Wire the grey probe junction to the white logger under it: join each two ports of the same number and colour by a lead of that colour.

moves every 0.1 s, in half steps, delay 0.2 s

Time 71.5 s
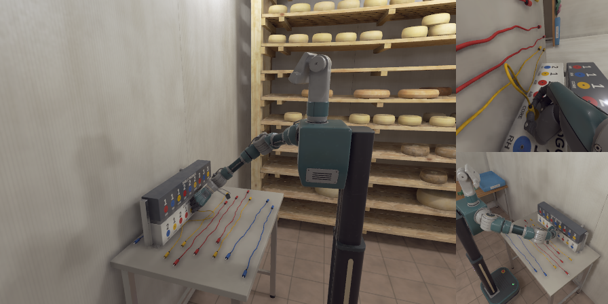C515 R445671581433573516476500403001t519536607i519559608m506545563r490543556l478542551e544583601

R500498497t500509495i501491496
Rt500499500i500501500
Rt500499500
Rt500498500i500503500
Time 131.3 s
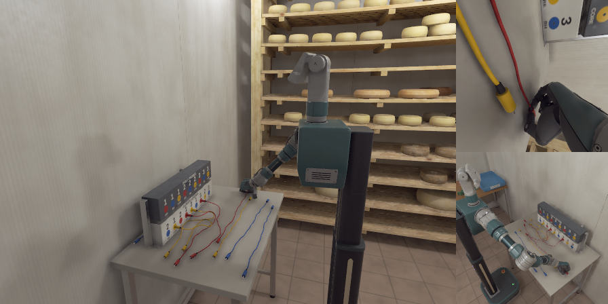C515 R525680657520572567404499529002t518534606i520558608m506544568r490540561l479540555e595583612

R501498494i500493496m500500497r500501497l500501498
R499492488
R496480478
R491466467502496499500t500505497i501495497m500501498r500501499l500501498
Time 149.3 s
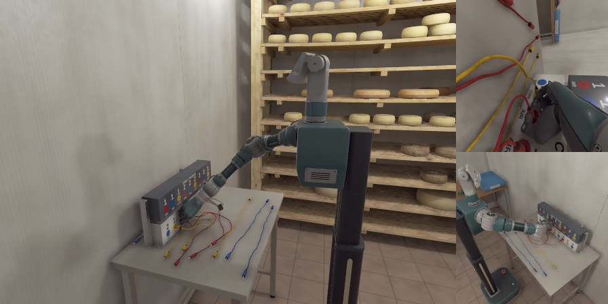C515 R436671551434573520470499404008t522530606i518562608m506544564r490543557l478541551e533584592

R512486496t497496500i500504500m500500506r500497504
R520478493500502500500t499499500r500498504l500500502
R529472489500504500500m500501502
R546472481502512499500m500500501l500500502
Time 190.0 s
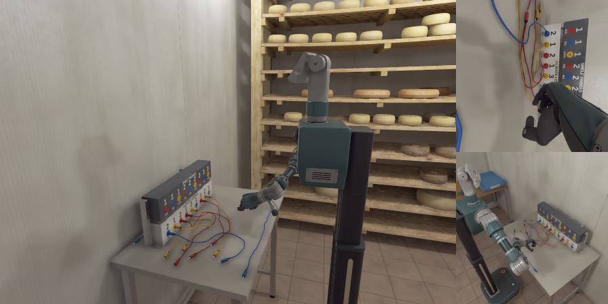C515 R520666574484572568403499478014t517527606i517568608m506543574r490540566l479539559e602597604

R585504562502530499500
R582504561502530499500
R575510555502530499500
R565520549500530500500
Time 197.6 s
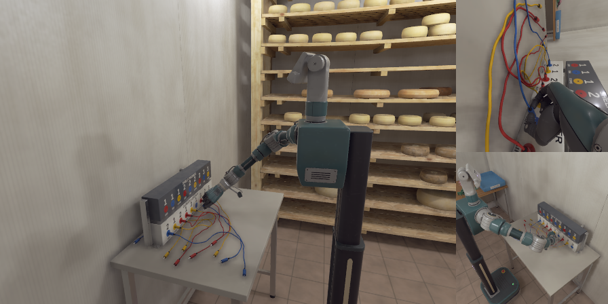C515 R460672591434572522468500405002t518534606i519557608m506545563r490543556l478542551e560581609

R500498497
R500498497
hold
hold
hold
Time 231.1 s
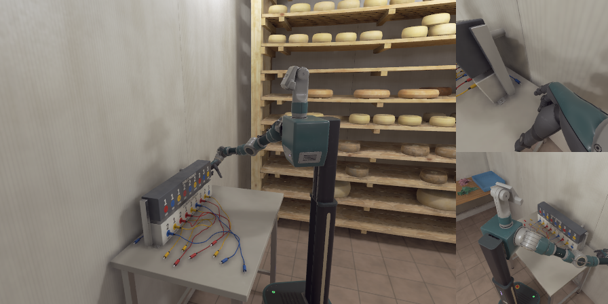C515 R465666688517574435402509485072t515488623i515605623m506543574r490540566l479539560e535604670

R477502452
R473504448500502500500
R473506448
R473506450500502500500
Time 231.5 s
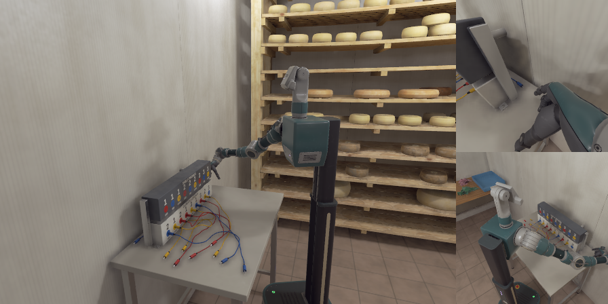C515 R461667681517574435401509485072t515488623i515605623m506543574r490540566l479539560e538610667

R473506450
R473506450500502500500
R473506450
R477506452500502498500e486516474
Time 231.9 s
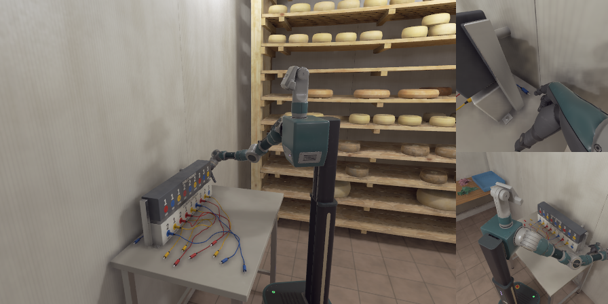C515 R455668671516574435401510487072t515488623i515605623m506543574r490540566l479539560e537614663

R479504454e486514476
R485506458500502500500
R489506462
R493508466
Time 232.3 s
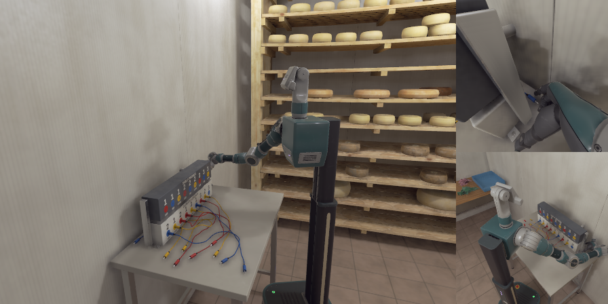C515 R449670661516574434401511488072t515488623i515605623m506543574r490540566l479539560e536618658

R493508470
R496512478
R498514488
R500516494
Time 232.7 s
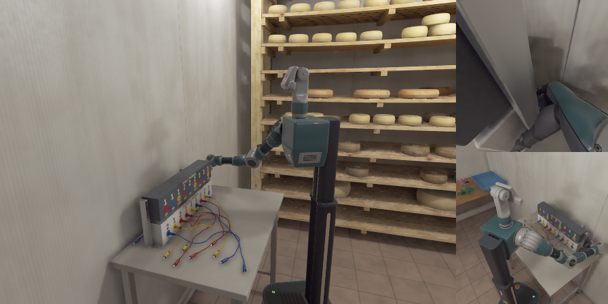C515 R447672654516574434401510488072t515488623i515605623m506543574r490540566l479539560e536621655

R502518496
R506514496
R512508498t501503501
R518502502
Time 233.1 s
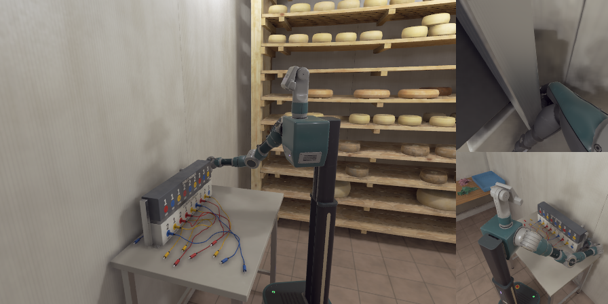C515 R447675654515574434401510488073t514486622i515605623m506543574r490540566l479539560e534621654

R522498508
R526498514t501500500
R532498519t500499500
R534498521m500497500
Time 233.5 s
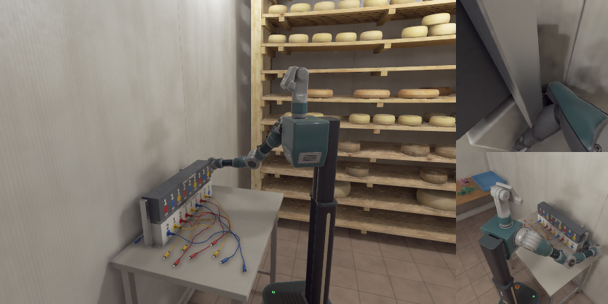C515 R448677654515574434401510488072t515489623i515605623m506546574r490540566l479539560e536622655

R536500519m500497500
R532500517m500497499
R526498518m500500499
R522500518
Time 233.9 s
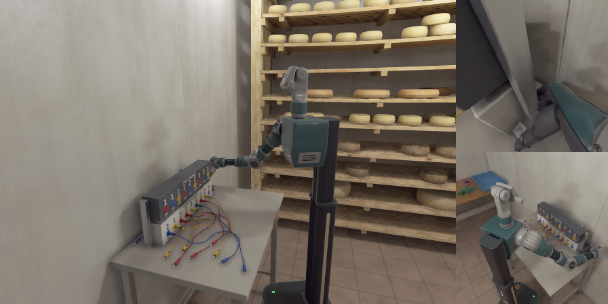C515 R454677658516574434401511488072t515488623i515606623m506544575r490540566l479539560e541622657

R524500518
R526498518i501496502
R526496518
R524496518i500498501
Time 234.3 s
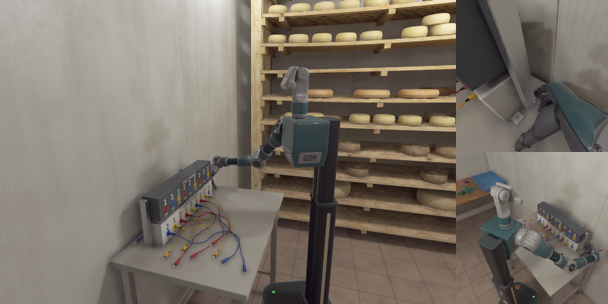C515 R458677663515574434401510489073t515488623i515608623m506544574r490540566l479539560e544622660

R524498518i499500500
R524498516i500501500
R524496516t500502501i500497501e504498504
R518488512t500508501i500492501
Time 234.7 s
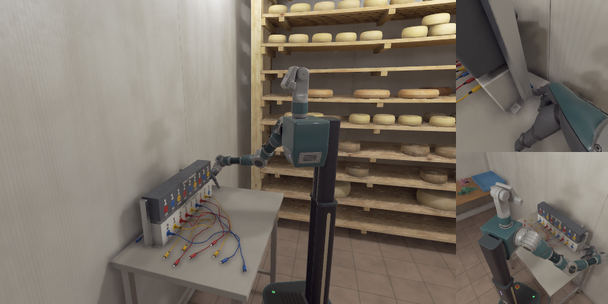C515 R463677667515574434401510489071t515488623i515605624m506544574r490540566l479539560e547622662

R512482504t500512501i500488501
R504476500502500500500t500513501i500490500
R498474498506504500500
R490482498512514502500i500493491
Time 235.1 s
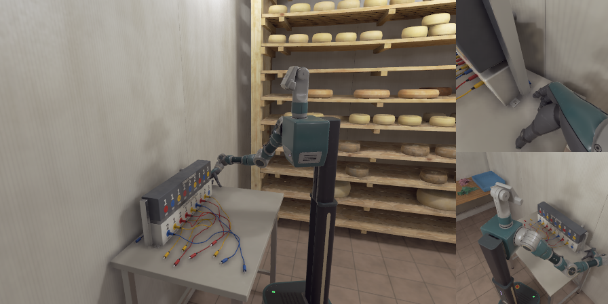C515 R466675670515574434401510489061t515494624i515596627m506544574r490540566l479539560e550622663

R486492498516524502500t500501497i500489483
R484500500518530502500t500505493i501489483
R482502502520532504500t500510486i501491490
R480504502520530504500t500510484i501490497
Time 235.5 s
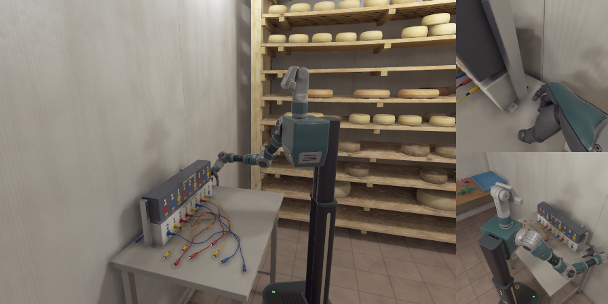C515 R464672671509579439401510499044t515504625i515583618m506544574r490540566l479539560e555624663

R480502500520528504500t501510488i501495500e503538452
R488500500514520502500t501510494i501495500e487540440
Rt501510498i500496500e487524462
R502498500502502500500t500501499i500498499l500500499
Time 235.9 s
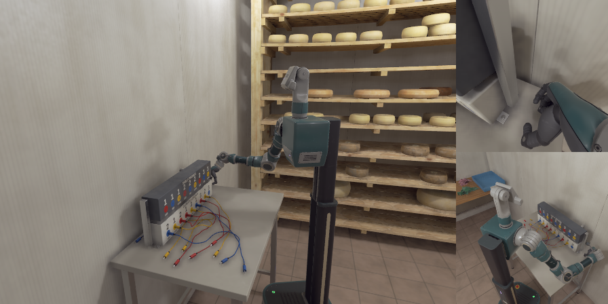C515 R459673672494587451403506521027t516516609i517571608m506544574r490540566l479539560e560629658

R504500500t501508497i502489495m500500498r500501498l500500498
Rt500499500i500499500m500500501r500501500l500500499
R498498498504504500500t501502500m500500501e488508482
R490500500512516502500t500501500i500500501m500500501e471528433
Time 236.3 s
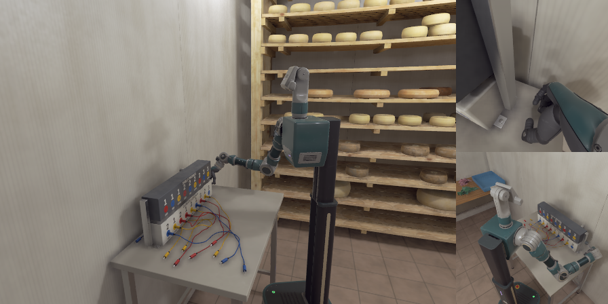C515 R458673672492588453404505526018t517523606i517568607m506544574r490540566l479539560e559632653

R484502500516524502500t501513496i502488495m500500497r500500498l500500498e460538403
R488504498516524502500t500501500i500500501m499500500r500499500l500500501e464528413
R494502500512518500500i499505502m500500501e475516442
R498500502508510500500r500500501l500500501
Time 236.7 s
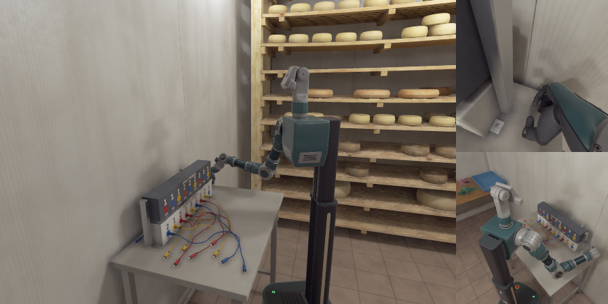C515 R456674673487591460406502535009t517529605i518562606m506543574r490541566l479539559e555637642

hold
Rt500499501
hold
hold
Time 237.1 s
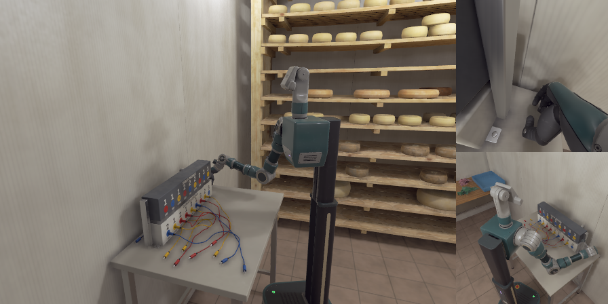C515 R455674673484593467410500543013t517527606i517567608m506543574r490540566l478539559e552640634

hold
hold
hold
R504498498
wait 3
R506492502504500504500
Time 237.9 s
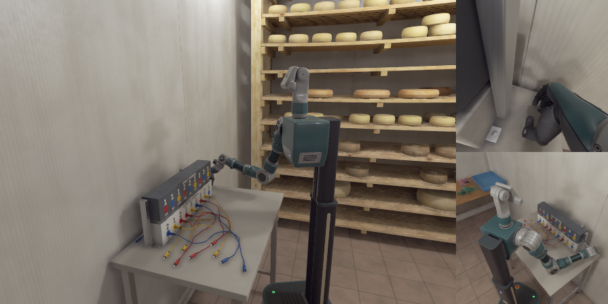C515 R455674673484593467410500543014t517527607i517567608m506543574r490540566l478539559e552640634

R514482506508500510500
R528470513514500518500
R538460515518500524500t500497500i500503500
R548452517521500528500t499492500i499508500
R556446519523500530500t498487503i498513503
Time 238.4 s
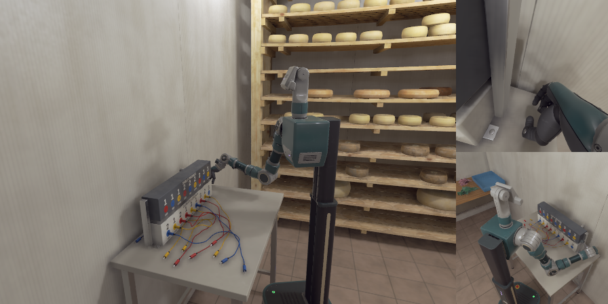C515 R457671675477593472410491543014t517527607i517567608m506543574r490540566l478539559e556641633

R562444521525498530500t497485511i498516512
R564444519525498532500t499485515i499516517
R564444519523500532500t502483514i500517513
R564446519523500530500t501483508i500515505
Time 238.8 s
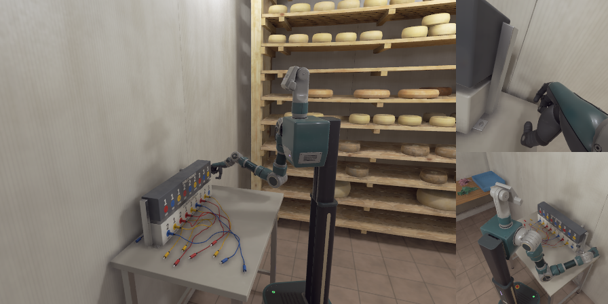C515 R467660680458590487415466539033t516514611i515580613m506543574r490540566l478539559e570644629

R564446519523500530500t501485502i500513499
R564446519523500532500t498490498e574490497
R564446519523500532500e586480512
R562446519523498530500t499498499e590474522
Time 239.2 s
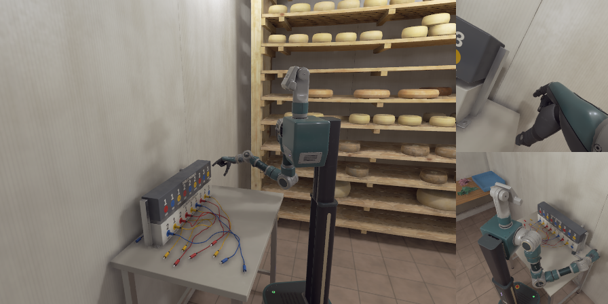C515 R480649686439579502425441531065t516493625i515602625m506543574r490540566l478539559e585645626

R560448519521500530500e570478511
R556452517521500528500
R542464513516500522500
R526476506512500514500
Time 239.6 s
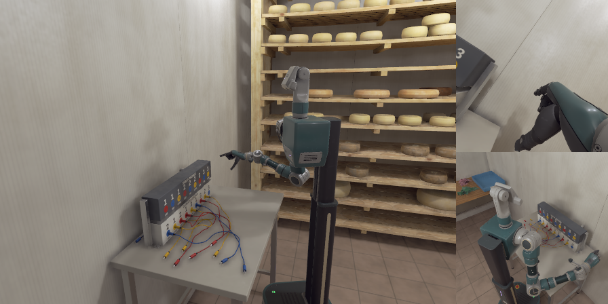C515 R492637691423562514440422519071t515488623i515605624m506543574r490540566l478539559e602641628

R512488504
R504496500502500502500
hold
hold
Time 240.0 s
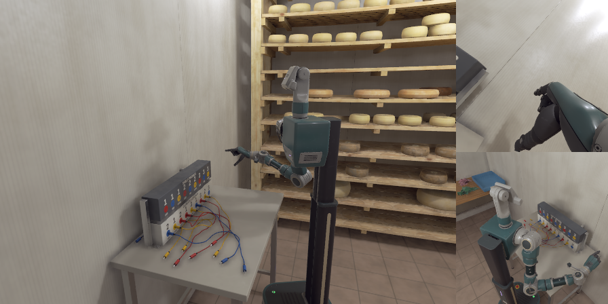C515 R499631693417552520449415512072t515488623i515605624m506543574r490540566l478539559e603641623

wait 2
R498500498
hold
R498500498
hold
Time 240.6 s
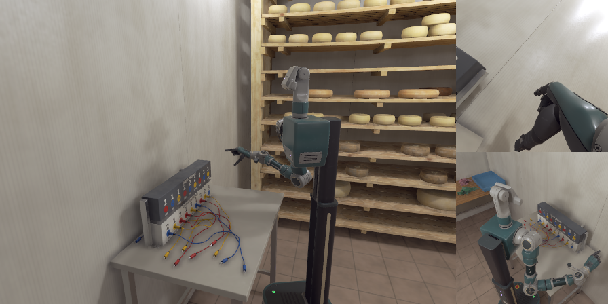C515 R499631694417552519450414512072t515488623i515605624m506543574r490540566l478539559e602642623

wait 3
R498496498500500502500
R496488500502502504500e500498508
R494476504506504508500e504496514
R494464510510506512500e506494520
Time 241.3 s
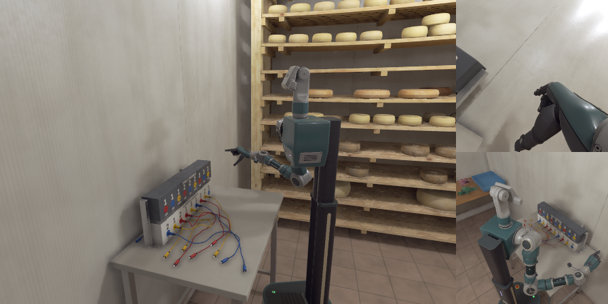C515 R498631694416551519450414512072t515488623i515605624m506543574r490540566l478539559e602642623

R492454514512508516500e506494524
R490450516512512518500e505492528
R490448520510516518500e507490530
R490452524506518514500e507488534
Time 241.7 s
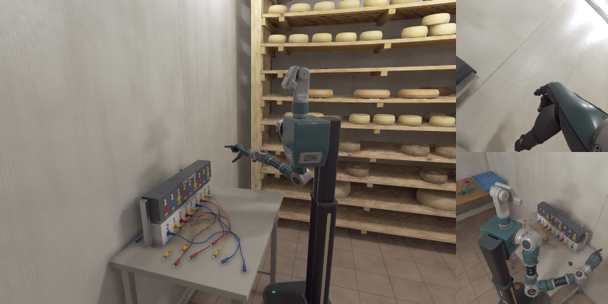C515 R497625696414545525456411509072t515488623i515605624m506543574r490540566l478539559e603641627

R490460526504520510500e507486536
R487474528500522506500e507484536
R484490526494522498500e505482538
R482508522490520488500e507482540
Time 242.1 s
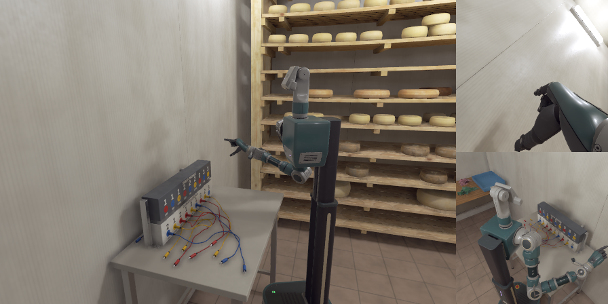C515 R494614702414532539468406509072t515488623i515605624m506543574r490540566l478539559e606638634

R480524514488518480500e507482540
R480540504487512472500e507480538
R478556490485506464500e507478538
R480564478487500462500e507478536
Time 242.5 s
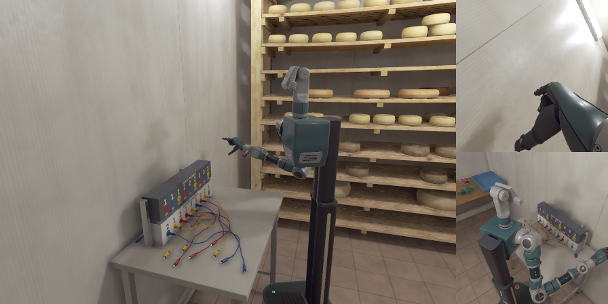C515 R491615708423540549464408519072t515488623i515605624m506543574r490540566l478539559e607634642

R487568470489494460500e505478534
R491566464489490460500e505478532
R495562460489488462500e503480530
R497552460491486466500e502482526
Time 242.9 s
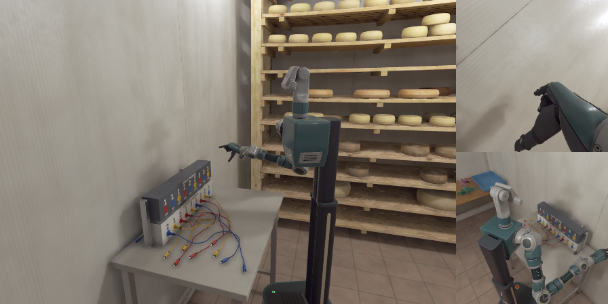C515 R488629704437564544442424528072t515488623i515605624m506543574r490540566l478539559e608630648

R501542464492486474500e502484522
R503530472496488480500e502486518
R502520482498494488500
R500506490
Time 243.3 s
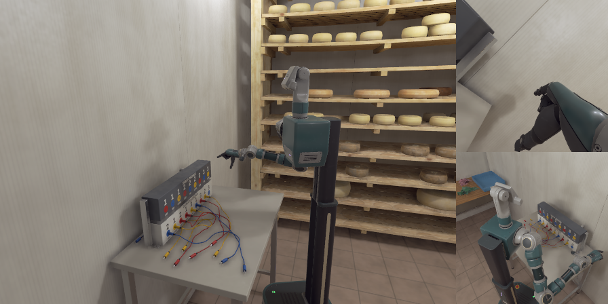C515 R488641696451580534423442526072t515488623i515605624m506543574r490540566l478539559e609627653

hold
R500498498500498500500
hold
R502498500500500500500
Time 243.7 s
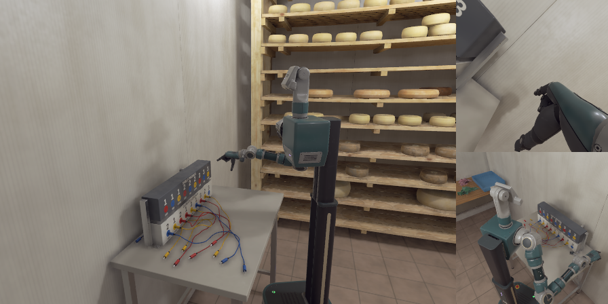C515 R488643694454583532419446524072t515488623i515605624m506543574r490540566l478539559e609626653

R500498498
R496502496496498498500
R492504494492496494500
R486510494484490490500
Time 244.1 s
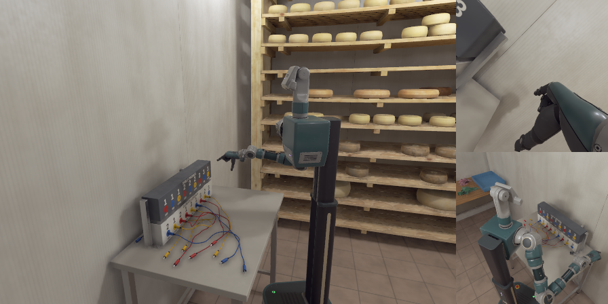C515 R488643694454583532419446524072t515488623i515605624m506543574r490540566l478539559e609626654

R478514492476486488500
R472518489472484483500
R470520487470482481500
R470520485470480481500
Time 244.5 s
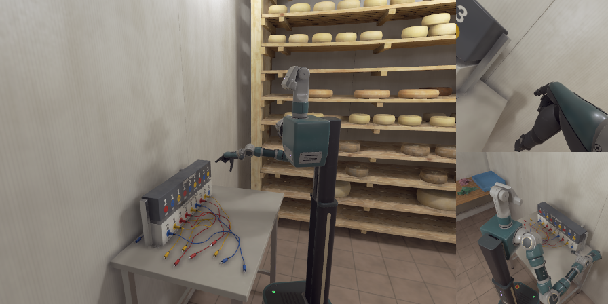C515 R485646693458589519414454524072t515488623i515605624m506543574r490540566l478539559e607619664

R470520487468480483500
R470520487468482481500
R472518489470482481500
R472518489470482483500e432476525
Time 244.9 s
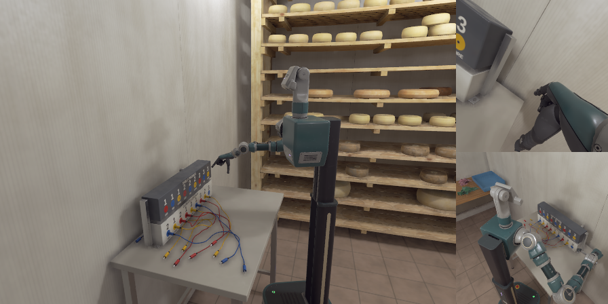C515 R479651689469595494406471520072t515488623i515605624m506543574r490540566l478539559e598603680

R472518489468482483500
R472518487468482483500
R472516489470482483500
R474516490470484481500
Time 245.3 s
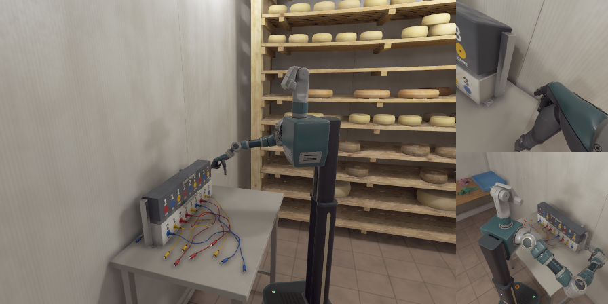C515 R474655687484594470402487512072t515488623i515605624m506543574r490540566l478539559e584596686

R474518492468484481500
R474520490470484483500
R472520487472484485500
R470518481476486488500
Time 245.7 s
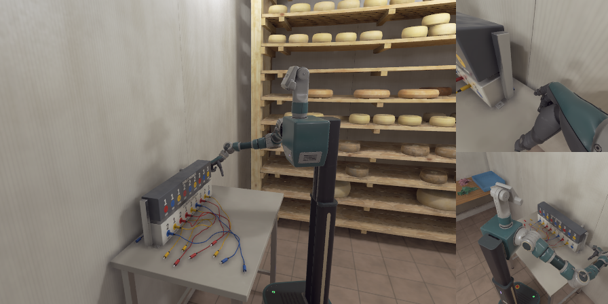C515 R468659684501586449400502500072t515488623i515605624m506543574r490540566l478539559e567601684

R470518473482490492500
R469520465492494496500
R471522461498498498500
R471520461
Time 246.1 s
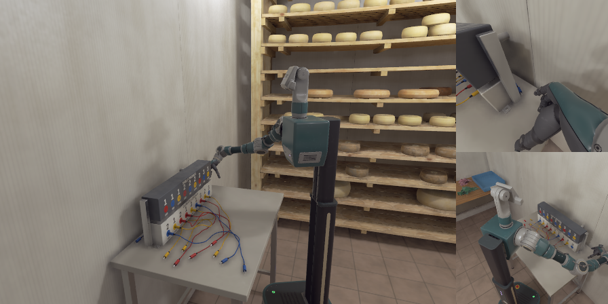C515 R462664679515574435401510489072t515488623i515605624m506543574r490540566l478539559e548605676

R471520463
R477516470
R486510478
R496502488
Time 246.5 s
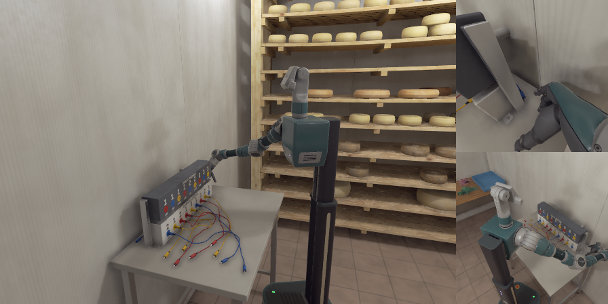C515 R455668672517574434401511487072t515488623i515605624m506543574r490540566l478539559e540608670

R500500494
hold
hold
hold
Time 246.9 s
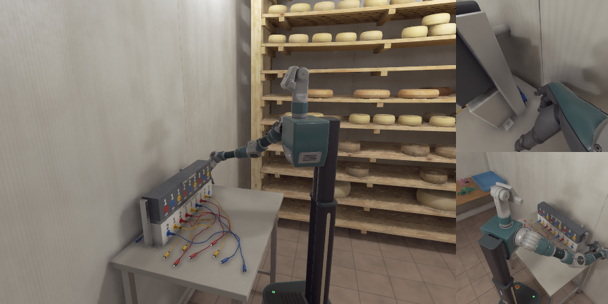C515 R453670669516574434401511487072t515488623i515605624m506543574r490540566l478539559e538608669

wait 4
R506496496
R508494496
hold
hold
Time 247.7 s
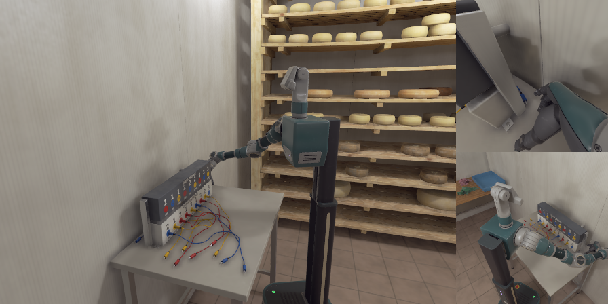C515 R453670669516574434401511487072t515488623i515605624m506543574r490540566l478539559e538609669

hold
hold
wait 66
R502498496504494502500
R502500496508488506500
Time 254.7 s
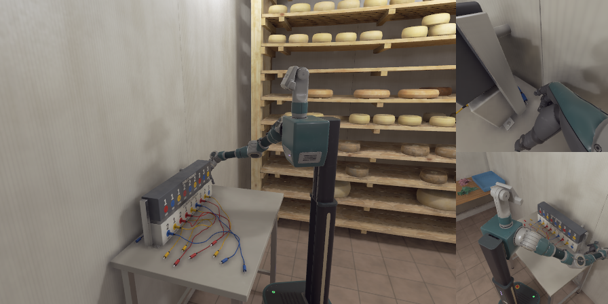C515 R453670669516574434401511487072t515488623i515605624m506543574r490540566l478539559e539609669

R502500494514480512500
R502502492518476514500
R500500490522472516500
R500502490522472516500
